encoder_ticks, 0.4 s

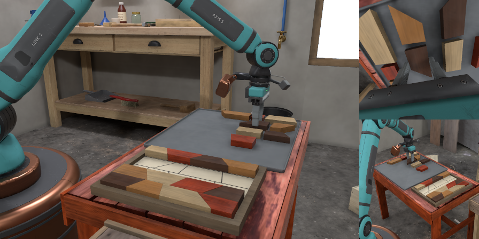R joints -31 35 89 0 55 -145, 797 449 595, 0 0 -100, -6 -100 0, 50. Camera 939 -603 926, -36 88 -30, 93 38 -1
1690,2452,3062,2045,2674,401,50

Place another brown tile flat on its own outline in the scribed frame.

1695,2426,3063,2052,2698,432,40
